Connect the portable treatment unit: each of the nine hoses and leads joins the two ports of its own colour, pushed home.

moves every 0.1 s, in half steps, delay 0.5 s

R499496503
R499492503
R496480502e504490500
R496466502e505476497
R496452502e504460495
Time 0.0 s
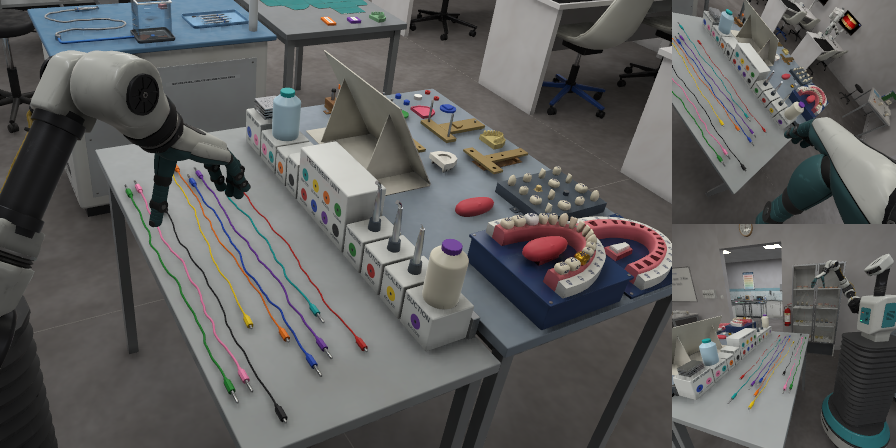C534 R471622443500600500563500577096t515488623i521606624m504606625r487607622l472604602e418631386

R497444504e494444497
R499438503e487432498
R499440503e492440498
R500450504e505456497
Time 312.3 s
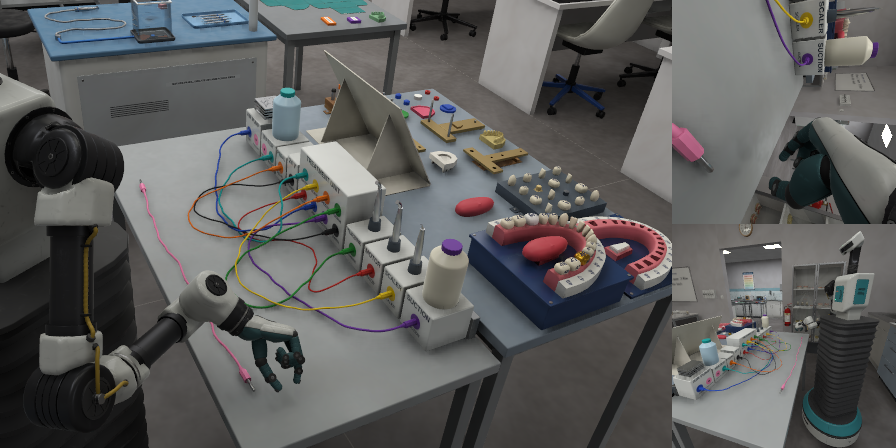C534 R506736469536571439586500550013t515527624i515566625m506543574r490540566l479539560e430692418

hold
hold
R500498504
R501498506
hold
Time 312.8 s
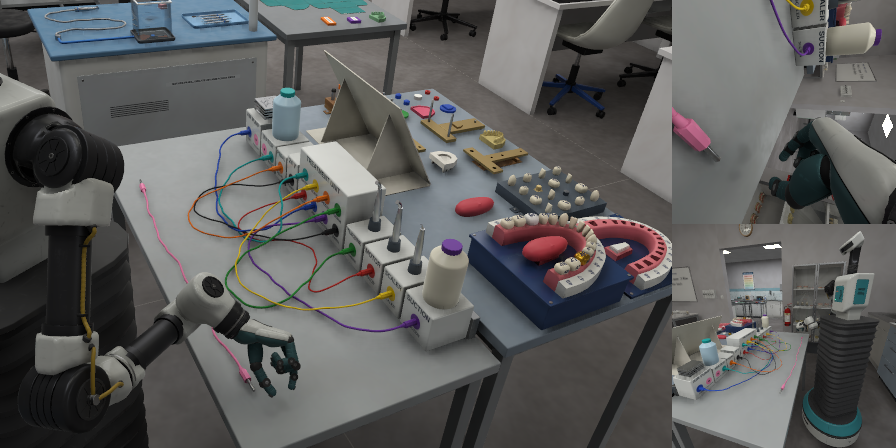C534 R505737467533571437589500546013t515527624i515566625m506543574r490540566l479539560e428691418

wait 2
B501504500
B502516501
B505532502
B507544503
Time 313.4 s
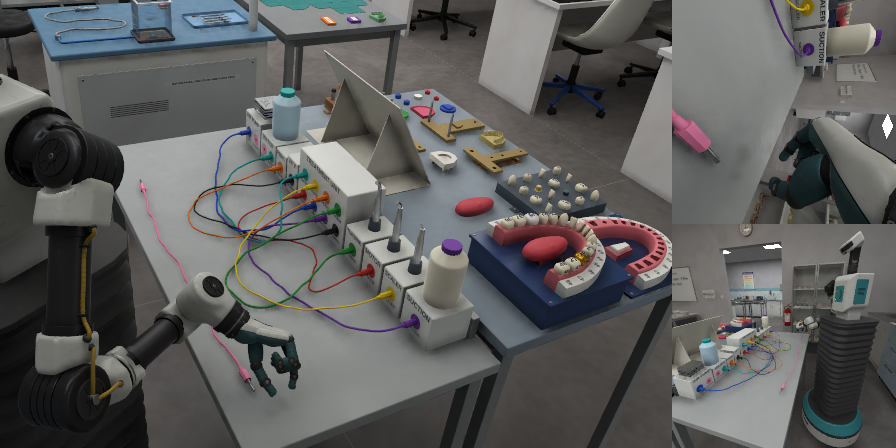C534 R505737468533571437589500546013t515527624i515566625m506543574r490540566l479539560e428692418

B508549504
B507545504
B505535502
B502517501
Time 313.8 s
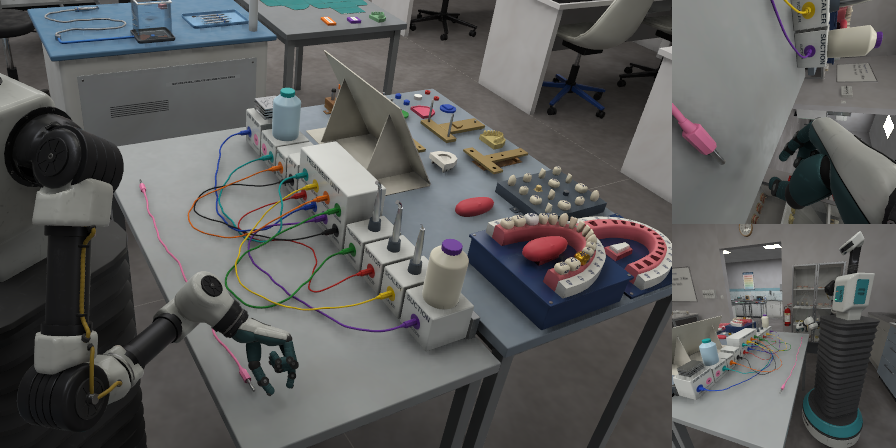C534 R503737470533571438588500547013t515527624i515566625m506543574r490540566l479539560e426692420

hold
hold
hold
hold
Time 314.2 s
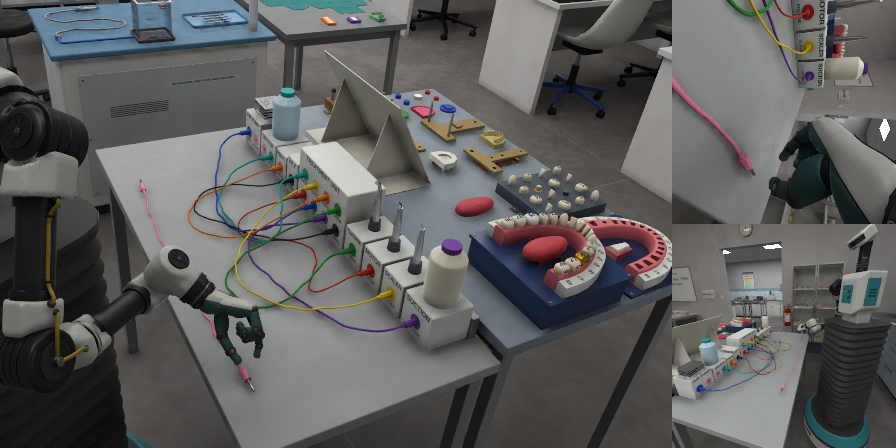C534 R485736487534570437588500547013t515527624i515566625m506543574r490540566l479539560e411692434

hold
hold
hold
hold
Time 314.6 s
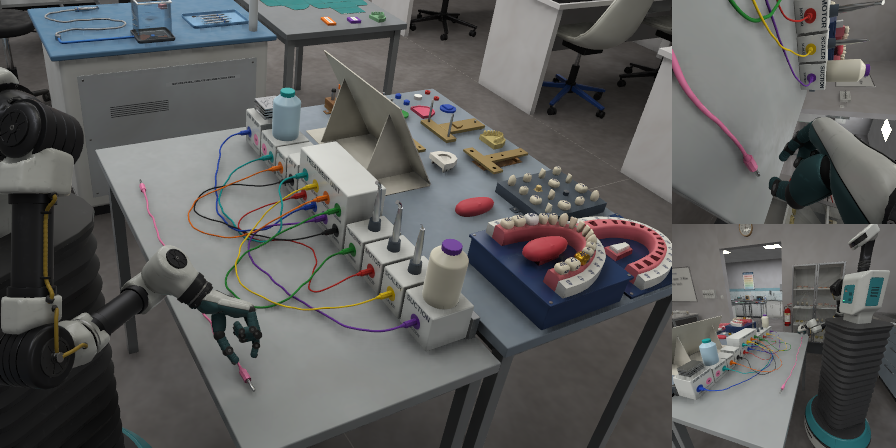C534 R486737486534571438588500548013t515527624i515566625m506543574r490540566l479539560e410691436

hold
hold
R499510503
R501524502500498500500
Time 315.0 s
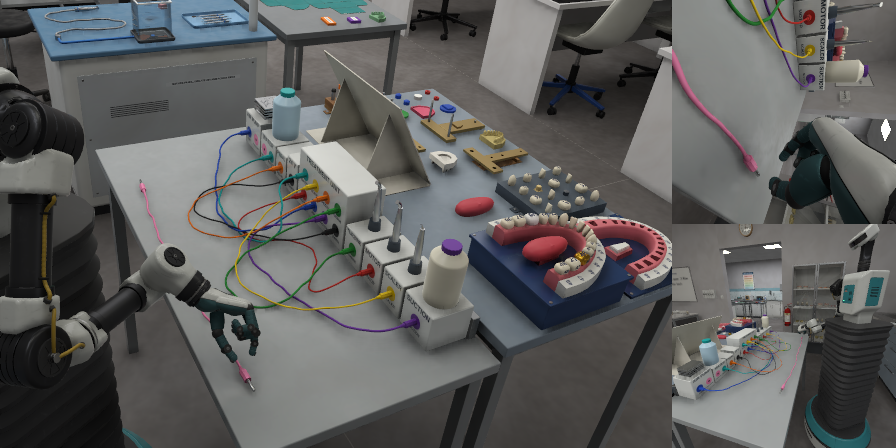C534 R484736487534571438588500548013t515527624i515566625m506543574r490540566l479539560e408692437

R502536499500496500500
R502538499500496500500
R502538499
R501530502500498500500
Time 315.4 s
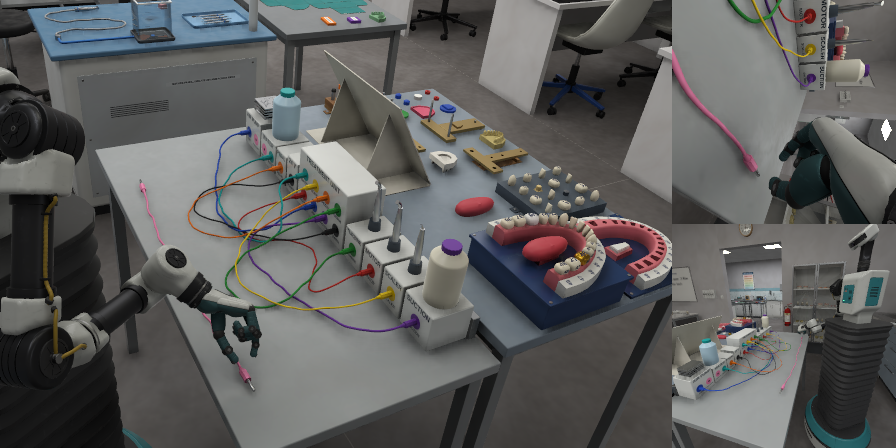C534 R485738486534571438588500548013t515527624i515566625m506543574r490540566l479539560e409692436

R499522503
R499514503
hold
hold
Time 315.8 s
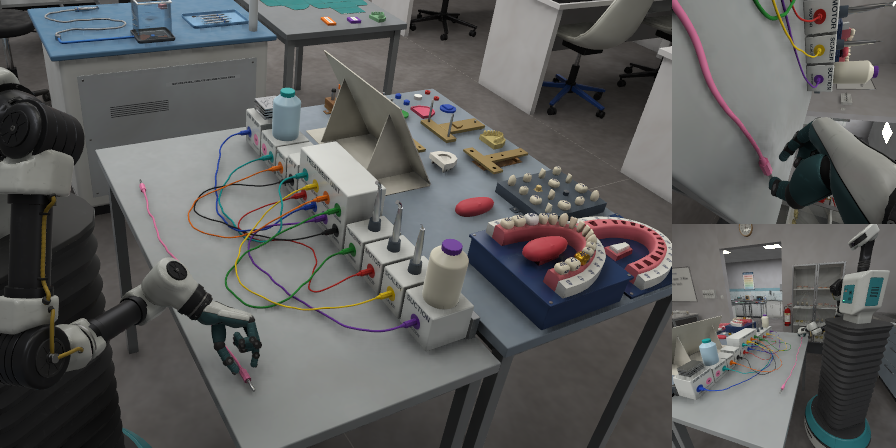C534 R485745486535571439587500549013t515527624i515566625m506543574r490540566l479539560e407692437

Rt501505500i500497500
hold
Rt501505500i500497500
Rt501505500i500496500
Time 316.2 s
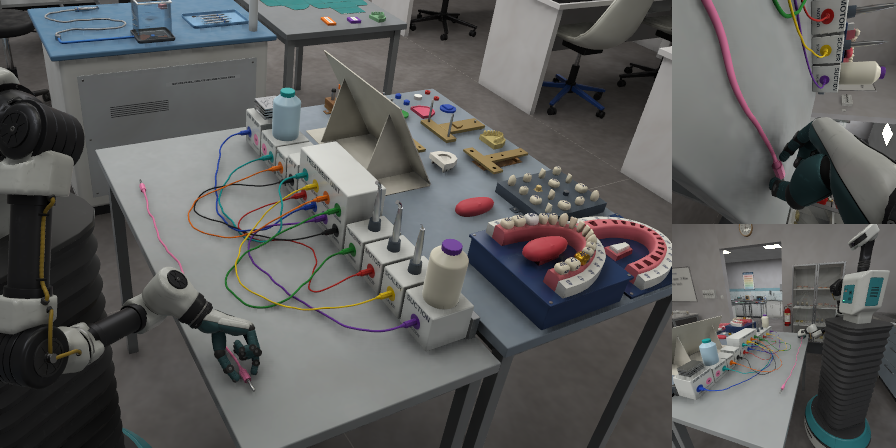C534 R486749486536571439587500550013t514527624i515566625m506543574r490540566l479539560e406693439

Rt501505500i501496500
Rt501505500i501495500
Rt501505500i501494500
Rt501505500i501493500
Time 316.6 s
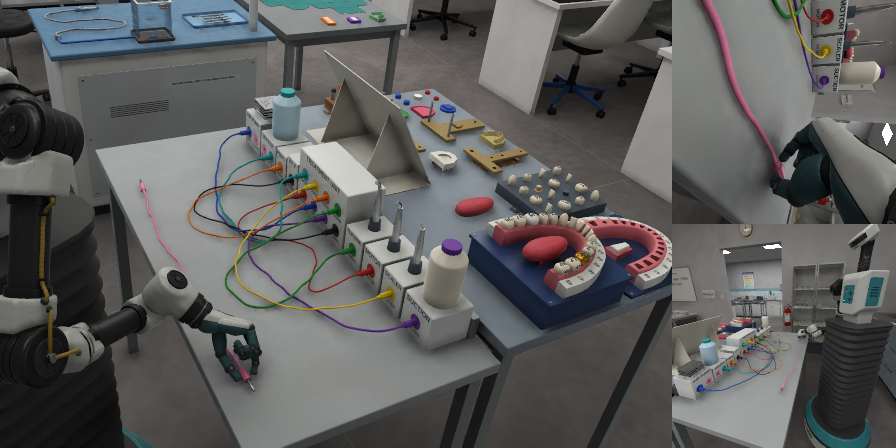C534 R486749486536571439587500550009t514530624i515565625m506543574r490540566l479539560e406694439

Rt500505500i501492500
Rt501505498i501492497
Rt502514494i503483493m500500497r500500498l500501498
Rt503522490i505475489r500500497l501500497
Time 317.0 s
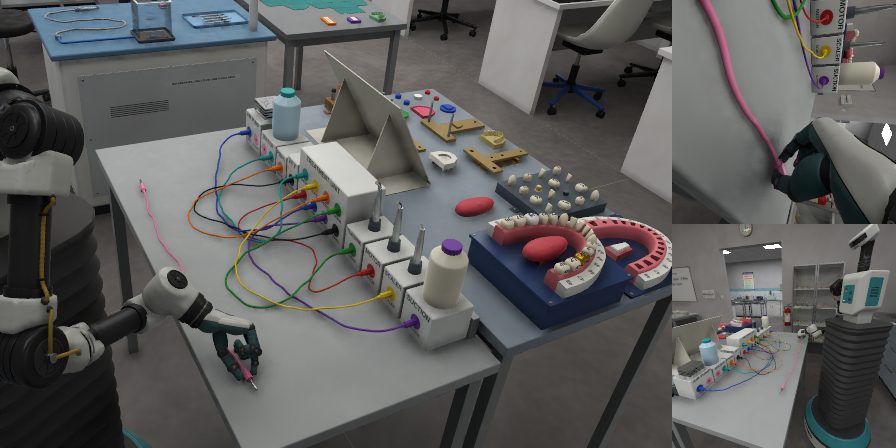C534 R486749486536571439586499550003t514535625i515563626m506543574r490540566l479539560e406694439

Rt503523490i505474489m500500497r500500497
Rm500500497r500500497l501500497
Rm500500497r500500497
Rm500500497r500500497l500500498
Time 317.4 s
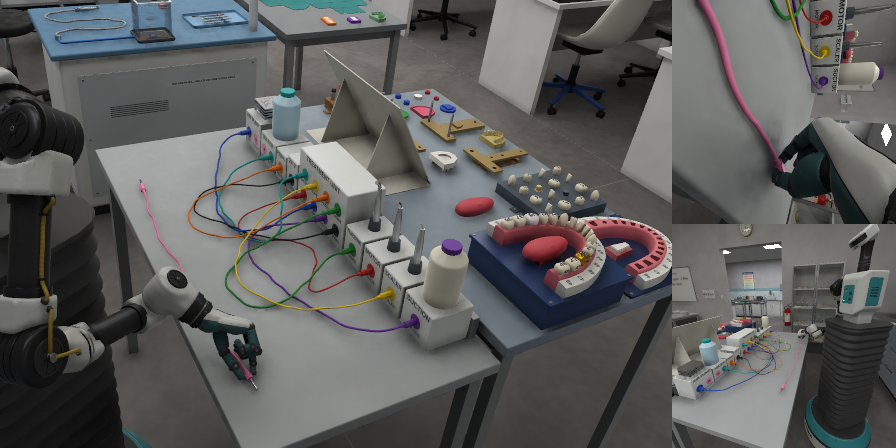C534 R486749486536571439586499550000t515537624i515561626m506544574r490540566l479539559e406693439

Rm500500497r500500497l500500498
hold
R499494503499498503500m500500497r500501497l500501498
R502478512499492503500
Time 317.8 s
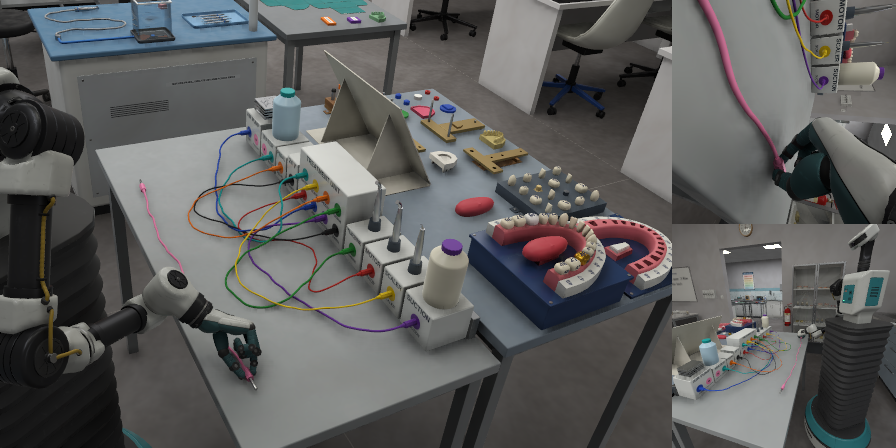C534 R486749486536571439586499550000t515538624i515561626m506544570r490540562l479539556e406693439

R509464529499484503500t502519493i504477491m500500497l500501498
R514462547498476505500t501512496i503484495m500500497r500501499
R520466557499468507500t501509497i502487496l500501499
R523464563500466509500m500501498r499501499
R523462563499464510500r499501499
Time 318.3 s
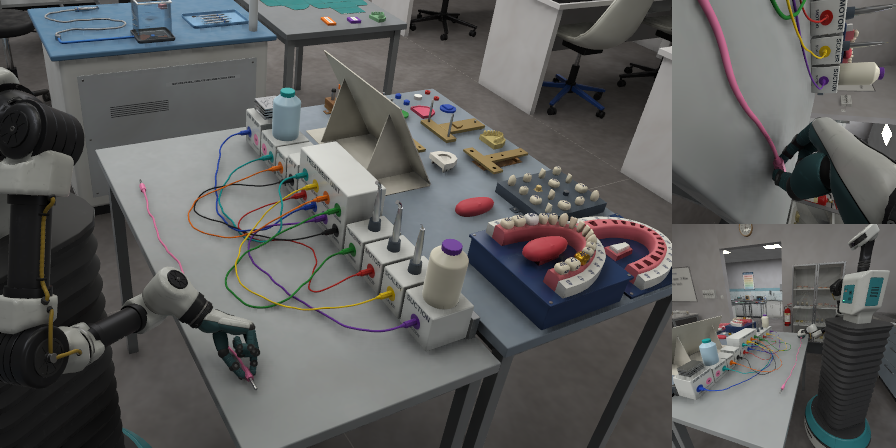C534 R486748486536571439586500551000t515538624i515561626m506544566r490540558l479540553e407693438

R522458561499464510500r499502499l500501500
R522454561499464510500
R522452561500466512500
R522452561500466512500
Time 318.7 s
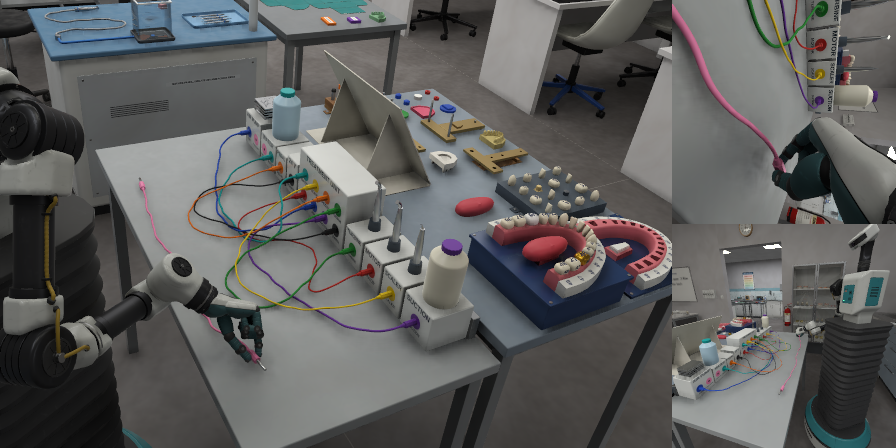C534 R490741496544572447575504566001t515537624i515561626m506544563r490541557l478541551e413693438

R522456561500466509500
R523460563499466507500t501512496i502486495
R524462565499464507500t501511497i502488496
R524460565500464509500t501512496i502487495
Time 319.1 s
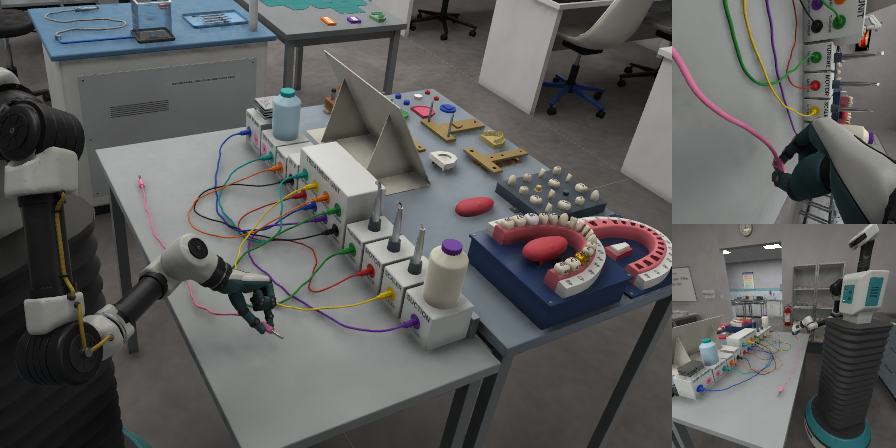C534 R494734507550575457558509581001t515537624i515561626m506545562r490543556l478542551e421691438

R522460565500466509500t502515495i503485495
R519464560498468508500t502518494i503483494
R514468554498472505500t502520492i503480492
R510472544498480505500t503522491i504478491
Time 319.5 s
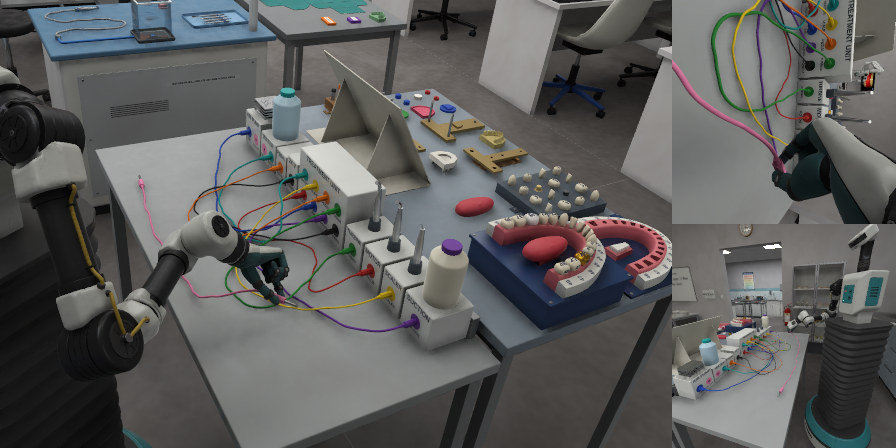C534 R499726520554578469535512593001t515537624i515560626m506545562r490543556l478542551e437686439

R507480537499486503500t503519492i504480492
R504486525501492502500t501511496i500486495
Rt504508497
R500496504t505509497i498488495
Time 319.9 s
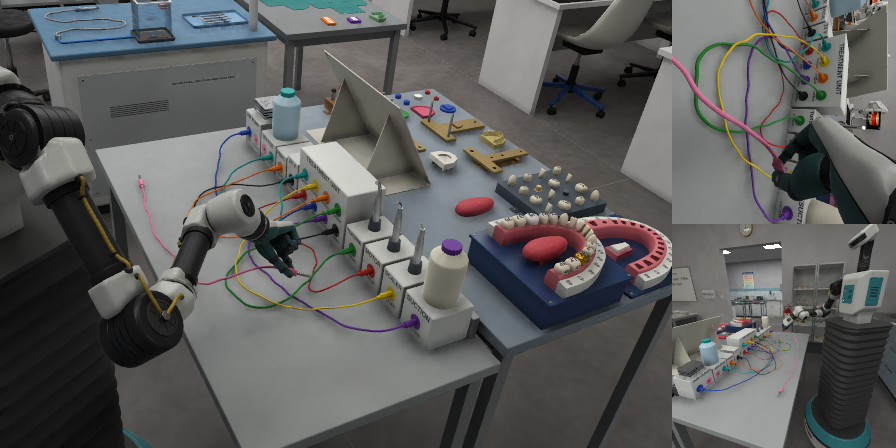C534 R504717534556581483508515599001t515537624i516560626m506545562r490543556l478542551e453680445

Rt505511497i501489497
hold
hold
Rt500511496i502488496 B502502501
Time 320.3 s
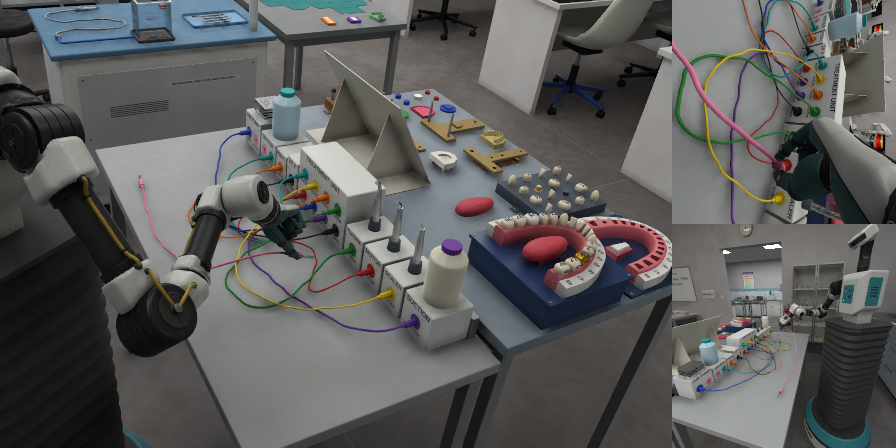C534 R506714541555582488499515599000t513538624i519560626m506545562r490543556l478542551e454682450

B507509505
R497498504 B514518511
B521527517
B527535522
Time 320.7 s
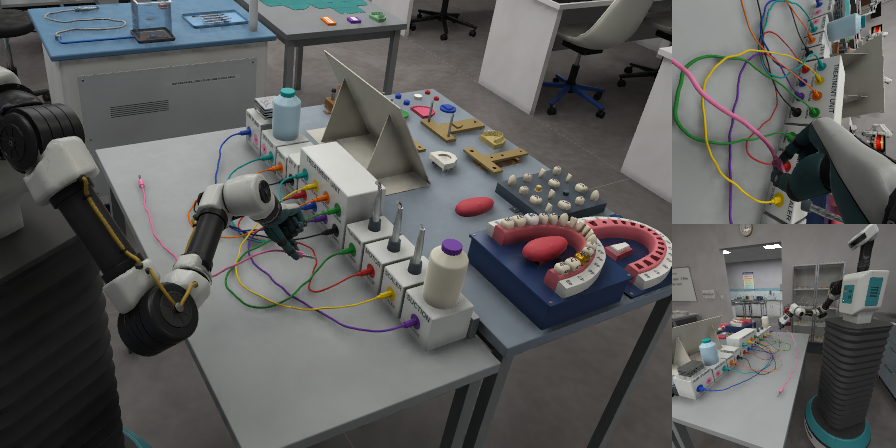C534 R506714541555583488499515599001t517537624i515561626m506545562r490543556l478542551e454682450

B532543525
B536549529
B538551531
B540552532
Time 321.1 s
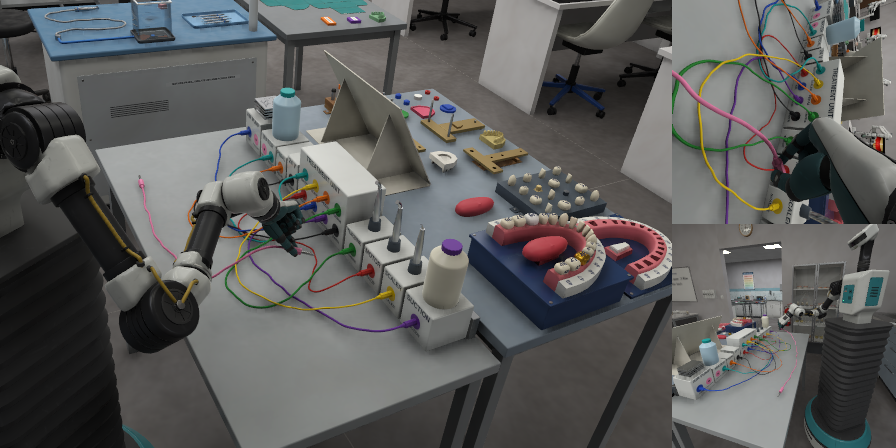C534 R504714546555583490497514599001t516536624i516560626m506545562r490543556l478542551e453683456

B540553532
B537550530
B535547529
B532541526
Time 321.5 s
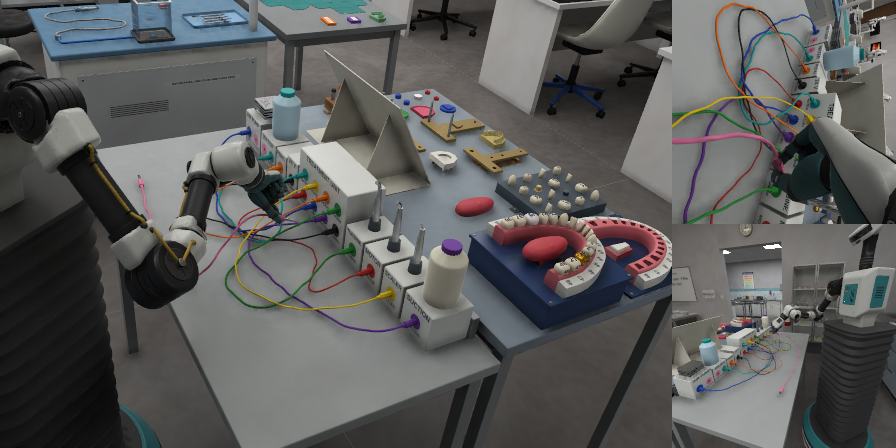C534 R490714583556582494489515598001t516536624i516560626m506545562r490543556l478542551e447683492

B527535522
B521527516
B513517510
B506508505
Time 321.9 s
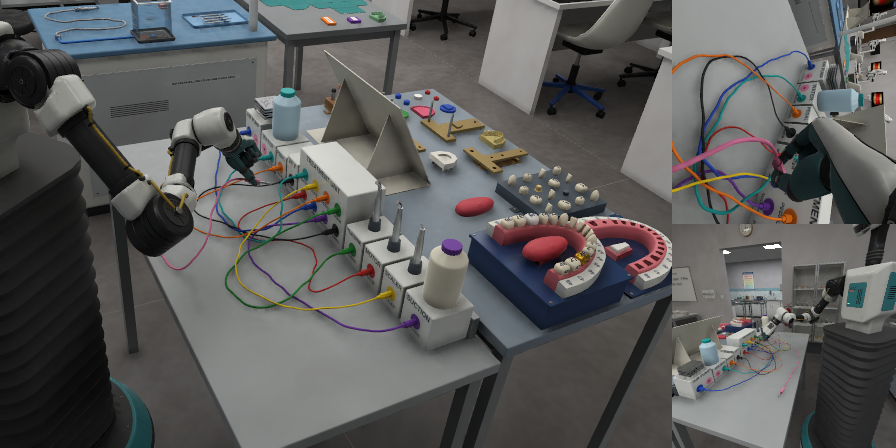C534 R475714616556583498481515597001t516536624i516560626m506545562r490543556l478542551e440682517

hold
hold
hold
hold
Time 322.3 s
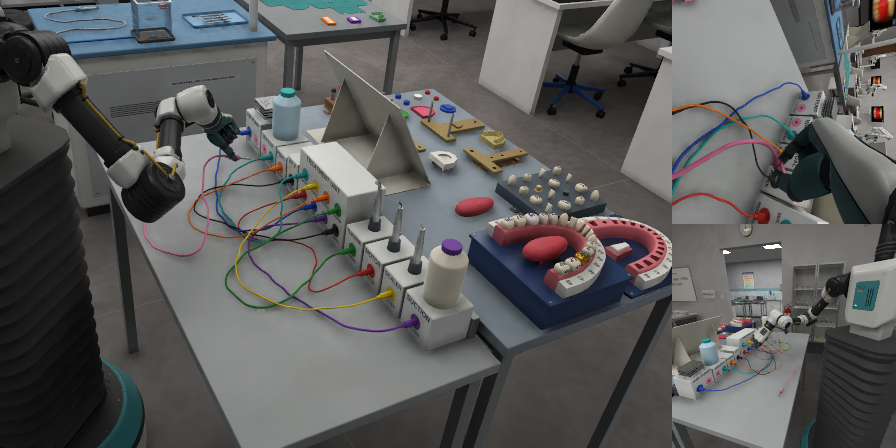C534 R459714643557582502474515595001t516536624i516560626m506545562r490543556l478542551e432681542

hold
Rt500512496
hold
hold
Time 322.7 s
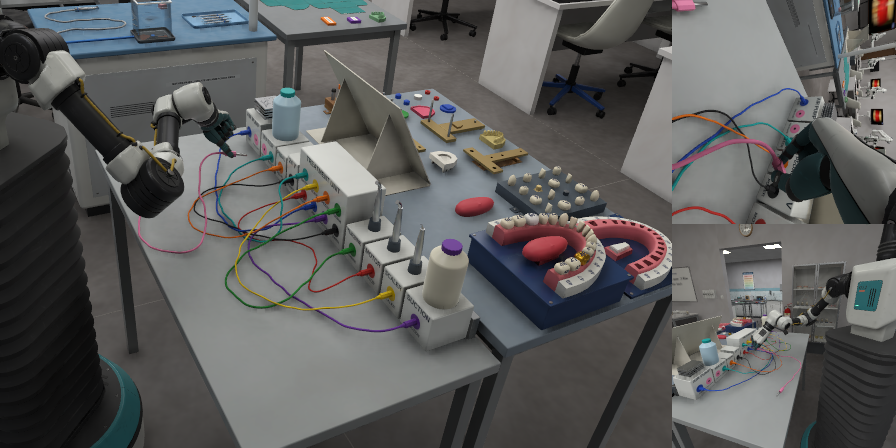C534 R459714644556583503473515595001t516536624i516560626m506545562r490543556l478542551e432681542

hold
hold
hold
R500500525504498498500
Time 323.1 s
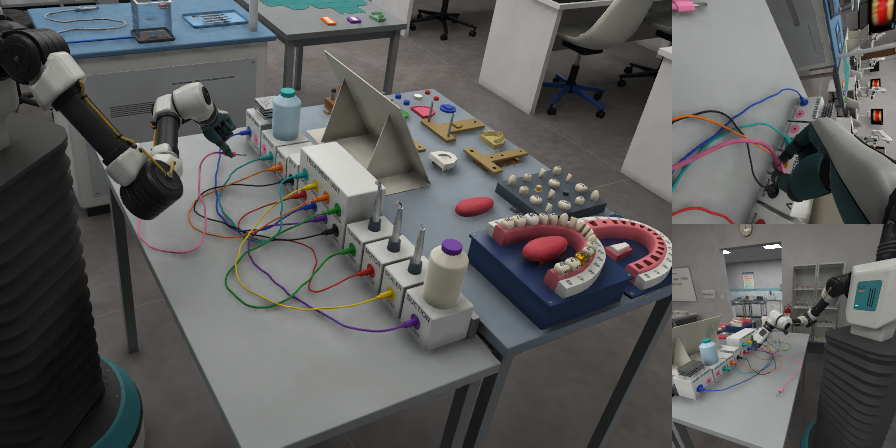C534 R458714644556583503473515595001t516536624i516560626m506545562r490543556l478542551e431682543

R503504548506494499500
R507516571510488497500
R510526586511484494500
R512538594512482493500t501512496i502487495
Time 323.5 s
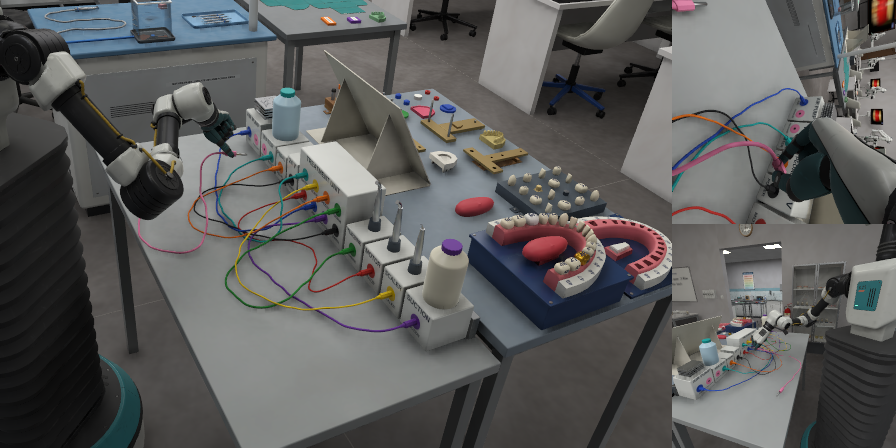C534 R458714644556583503473515595001t515536624i516560626m506545562r490543556l478542551e432682543

R512538594512484493500t502515495i503485494m500500501
R511532596512484493500t502517494i503482494
R510520597513484491500t502520493i503481493
R506524595513484491500t503522491i503478491
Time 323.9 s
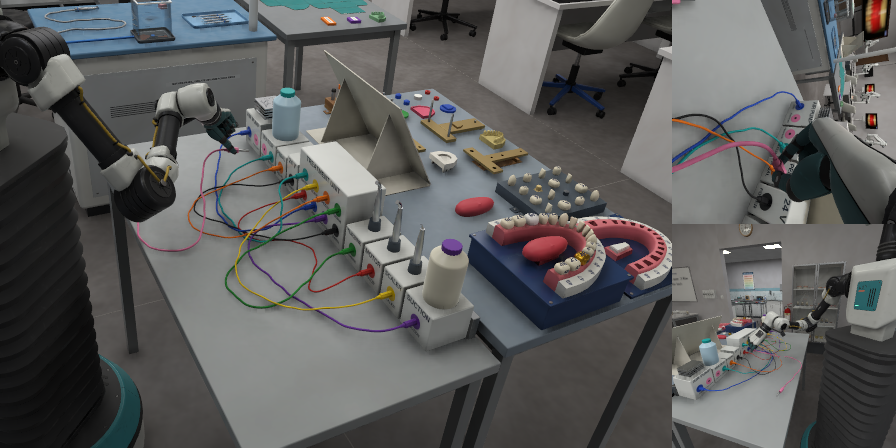C534 R459716652557582509469511595001t515536624i516560626m506545562r490543556l478542551e425691552

R505538584512484493500t503524490i504476489
R505552559511486494500t504524490
R504558532507492496500
R507548512504496498500
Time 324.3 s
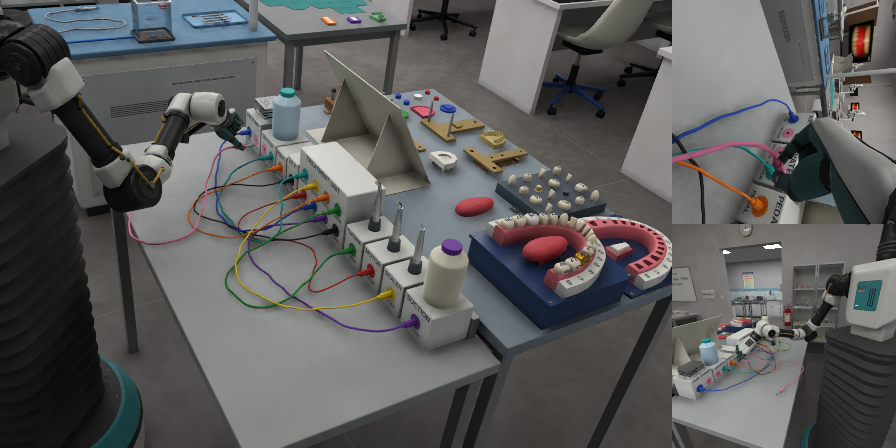C534 R462723672559578522459506591001t515537624i516560625m506545563r490543556l478542551e414699571

R509532504
R505514502t509519493i497480492
R499504498t510512496i496487495m500500499
Rt510510497i497489496
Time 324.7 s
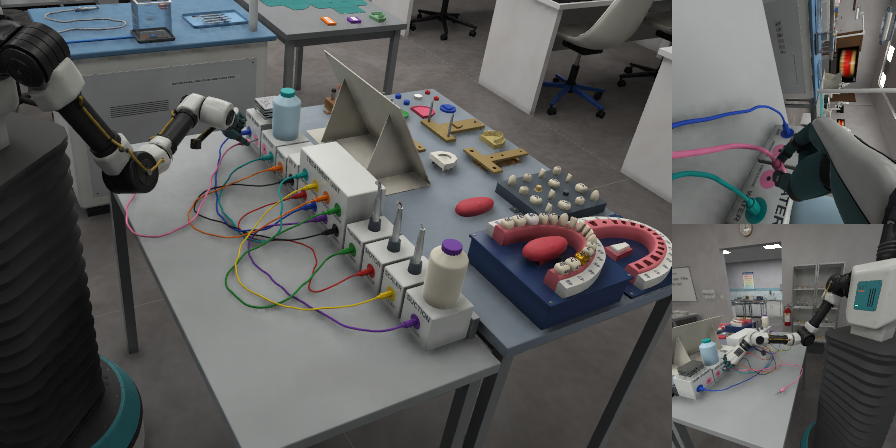C534 R463731691559573535449501586000t513537624i520559626m506545563r490543556l478542551e409699586

Ri502489497
Rt502512496
Rt500511496
hold
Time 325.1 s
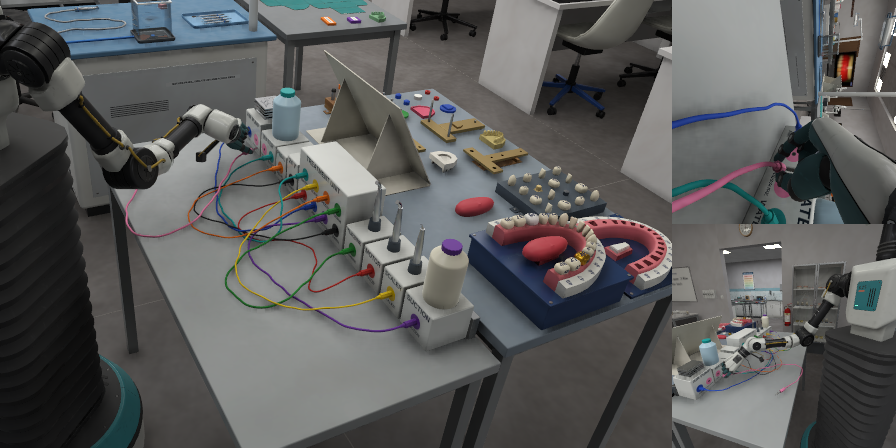C534 R465740693559572537447500585000t510538623i520559626m506545563r490543556l478542551e408699589

R498494496
Rt499511497i501488496m500500501
hold
hold
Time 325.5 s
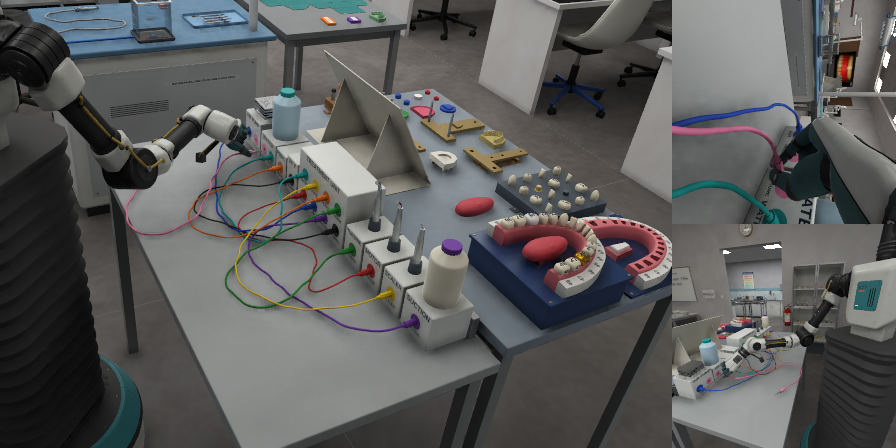C534 R465740693559572537447500585001t519537624i516561626m506545562r490543556l478542551e408699589

hold
hold
R503494501498494501500
R509492504497490504500
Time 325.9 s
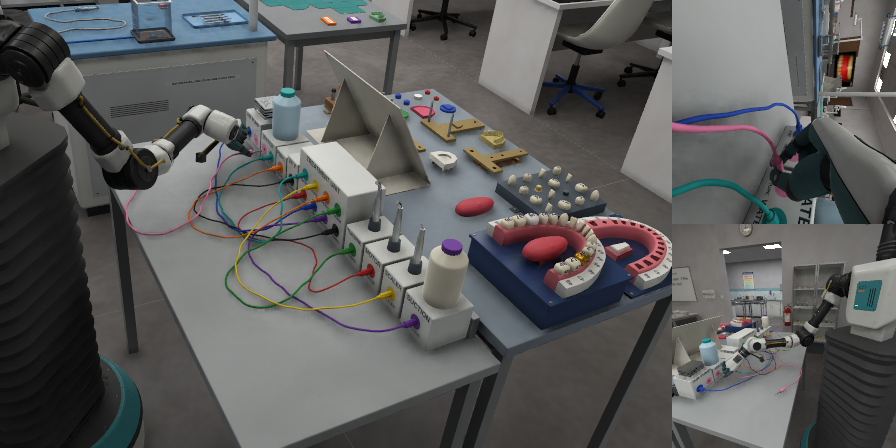C534 R465739692559572537447500585001t518536624i515560626m506545562r490543556l478542551e408699588

R511492503497492504500
R506496503
R502496504
R501496502
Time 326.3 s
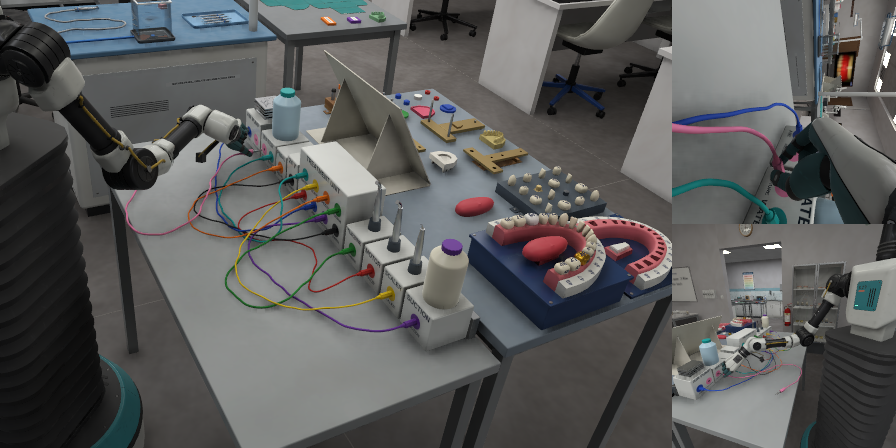C534 R465739692559572537447500585001t517536625i515560626m507545563r490543556l478542551e408699588

R503496501
R504496500
R504496503t499512496
R504496503
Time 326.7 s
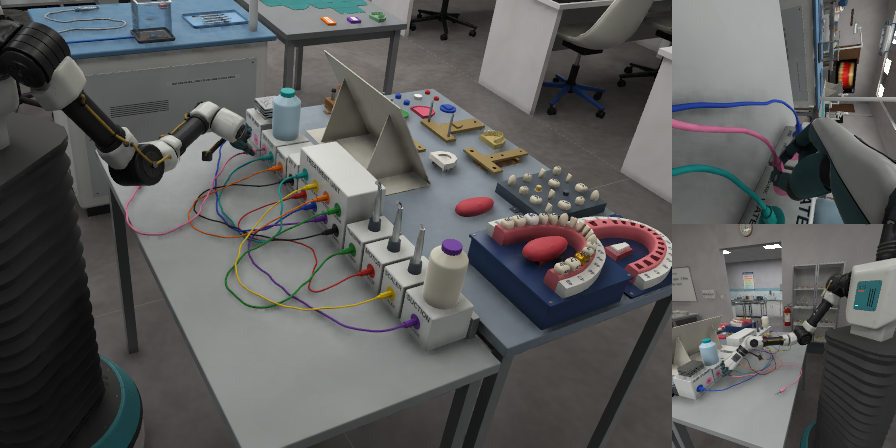C534 R467739693556574538443500582001t517536625i515560626m507545563r490543556l478542551e412697590

hold
hold
hold
R503496501t500516494i503483494
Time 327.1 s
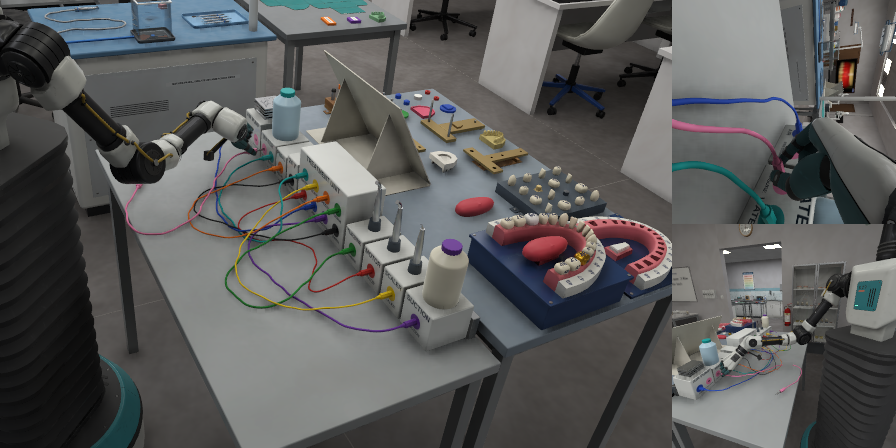C534 R468739694556574538443500582001t517536625i515560626m507545563r490543556l478542551e412696591

R507496505t500518493i503482493
R513494507500498500500i503481493
R514494508502496499500t501521491i504477490
R518494508t501525489i505474488
